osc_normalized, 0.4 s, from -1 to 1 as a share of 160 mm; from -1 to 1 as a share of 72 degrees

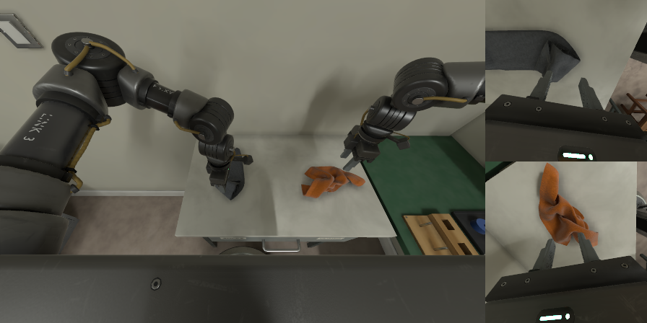R 453 -367 951, 0 0 -100, -98 17 0, 44. L 401 67 891, 0 0 -100, -99 14 0, 52. Base. Head 0 55. Camera 124 -1 1421, 57 0 -82, 0 -100 0

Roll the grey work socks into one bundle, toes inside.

[0.000, 0.000, 0.000, 0.000, 0.000, 0.000, 0.19, -0.017, -0.010, -0.247, -0.056, -0.159, -0.251, 0.06, 0.000, 0.000, 0.000, 0.000, 0.000]
